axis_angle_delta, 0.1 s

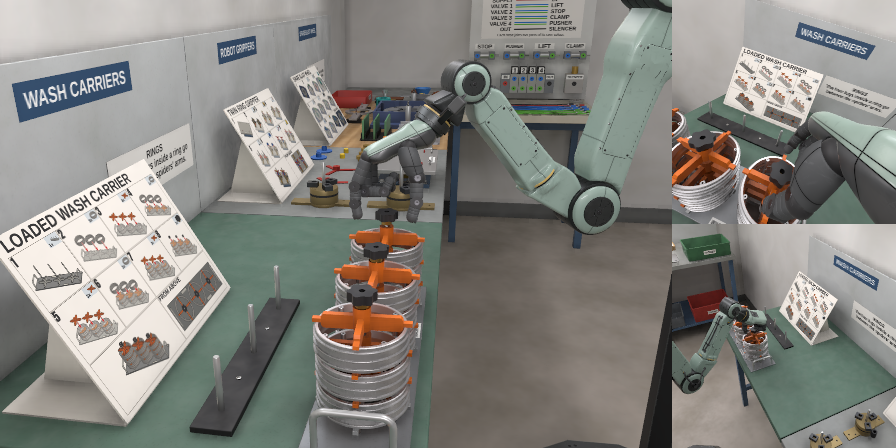R 532 188 196, 3 33 -94, 100 -4 2, 50, tips 19 9 149, 19 103 150, 8 52 89, -14 48 80. Base. Camera 450 1183 543, 16 -92 -35, -99 -16 -2

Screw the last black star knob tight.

position: 0.2 0.2 0.1; rotation: -0.43 -0.02 0.90 14.7; thumb: 0.0 0.0 0.0; index: 0.0 0.0 0.0; middle: 0.0 0.0 0.0; ring: 0.0 0.0 -0.1
base: 0.0 0.0 0.0
